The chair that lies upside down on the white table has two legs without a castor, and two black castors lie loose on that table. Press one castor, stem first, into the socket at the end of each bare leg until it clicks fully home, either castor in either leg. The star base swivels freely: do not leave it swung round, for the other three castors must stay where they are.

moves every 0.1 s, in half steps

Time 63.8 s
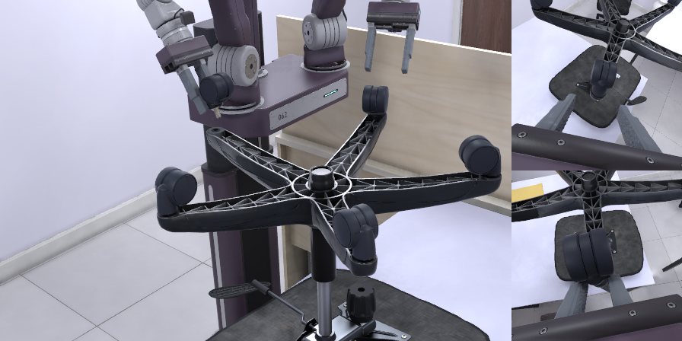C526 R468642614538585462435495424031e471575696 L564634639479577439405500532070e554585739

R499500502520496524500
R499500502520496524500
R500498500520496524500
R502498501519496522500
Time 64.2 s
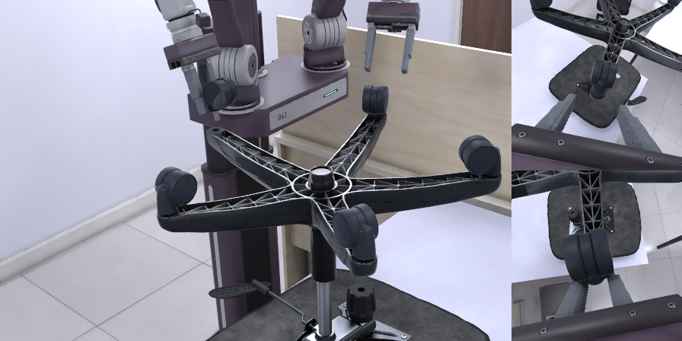C526 R468642613522595477438496421031e471576691 L564634639479577439405500532070e554585739

R501500502516498519500
R501500502513498514500
R501498502510498509500
R499498502505498505500
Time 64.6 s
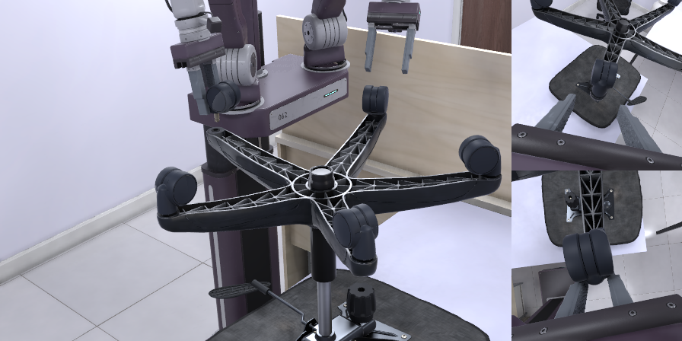C526 R468642613513598486440497420031e472578685 L564634639479577439405500532070e554585739

hold
hold
hold
hold
hold
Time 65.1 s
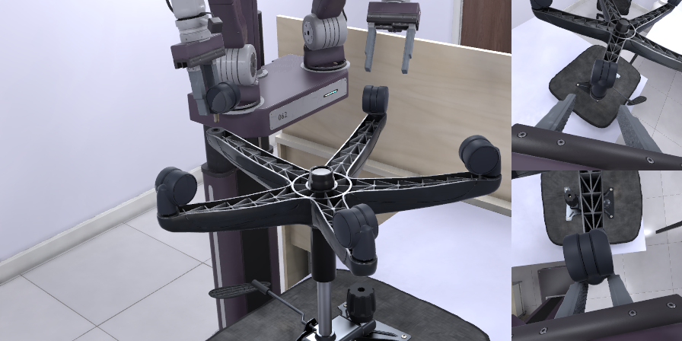C526 R468643613513598486440496420031e472578685 L564634639479577440405500532070e554585739

R496502505498494499500
R493508509496488499500
R494512507
R498512506500496500500
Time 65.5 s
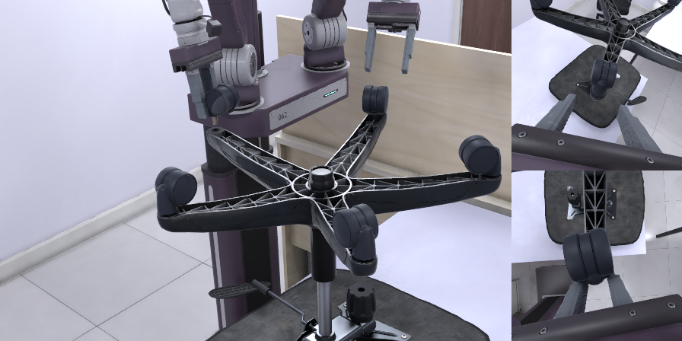C526 R467645613514598486445496417031e472577686 L564634639479577440405500532070e554585739

R499510504
R501508502
hold
hold
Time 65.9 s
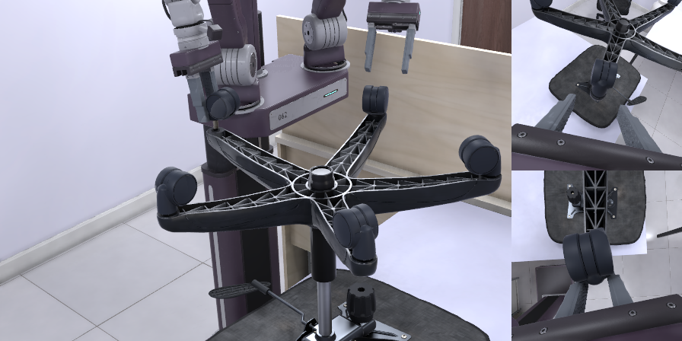C526 R467647613514598486445496417031e472578685 L564634639479577440405500532070e554585739

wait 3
R499498504
hold
R499496504
R501496504
hold
hold
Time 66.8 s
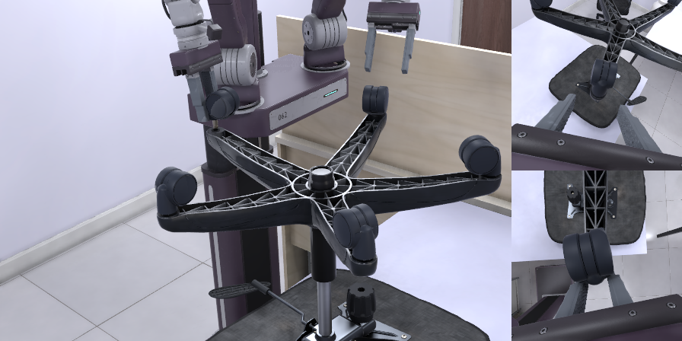C526 R467647613514598486445496417031e472577685 L564634639479577440405500532070e554585739

R499500502498498499500
R499502502498496501500
R501502502
R501504504
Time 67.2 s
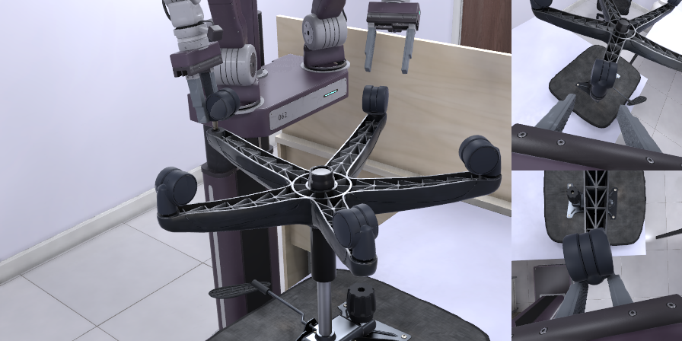C526 R467647613513598485447495416031e472577686 L564634639479577440405500532070e554585739

R501506504
R501506504
hold
hold
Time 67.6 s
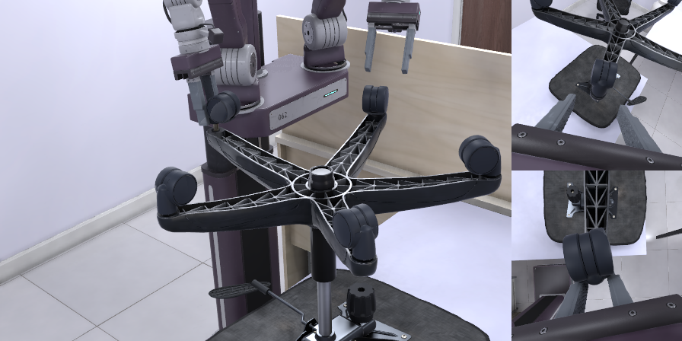C526 R467649613513598485447495416031e472577686 L564634639479577440405500532070e554585739

hold
R499504502
R499510502
R501514504
R501516504
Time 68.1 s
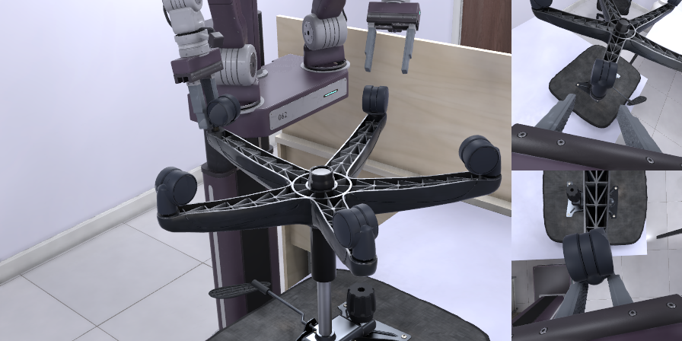C526 R467651613513598485447495416031e472577685 L564634639479577440405500532070e554585739

R501516504
R499514504
R499518502502500501500
R499524502503500503500
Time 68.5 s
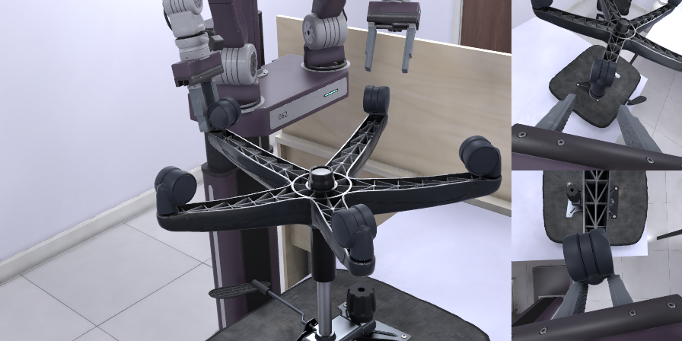C526 R467653614514598485447495416031e472578685 L564634640479577439405500532070e554585739

R498528499
R496532499
hold
R496530499
